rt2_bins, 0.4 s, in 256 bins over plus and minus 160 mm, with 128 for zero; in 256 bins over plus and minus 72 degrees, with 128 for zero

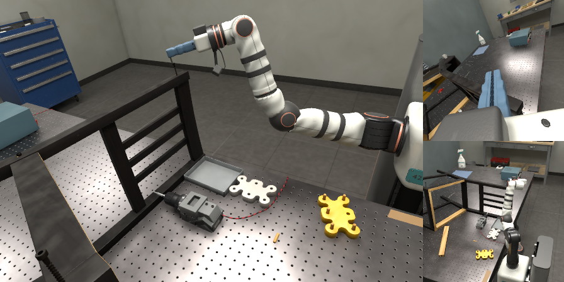R 258 -708 395, 54 -82 -20, -84 -52 -11, 3. Camera 876 -182 627, -68 -47 -56, -51 86 -10

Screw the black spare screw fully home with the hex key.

0 124 128 129 118 117 169 255
